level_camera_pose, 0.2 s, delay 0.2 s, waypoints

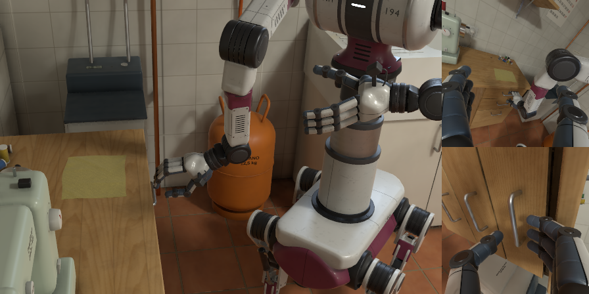R -127 897 1292, -84 54 -7, -54 -84 -5, 36, tips 0 -28 145, 23 25 147, 0 25 147, -23 26 147. L 213 489 1047, -95 13 28, 21 -38 90, 126, tips 0 76 145, 23 -74 147, 0 -74 147, -23 -74 147. Camera 984, 2 51 86, 100 -3 0
R468724573416554493446416495036t500500500i500500500m500500500r500500500 L553622512405513528521462590126t500500500i500500500m500500500r500500500

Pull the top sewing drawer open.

R462728572417555493445416495019t500508500i500490500m500490500r500490500
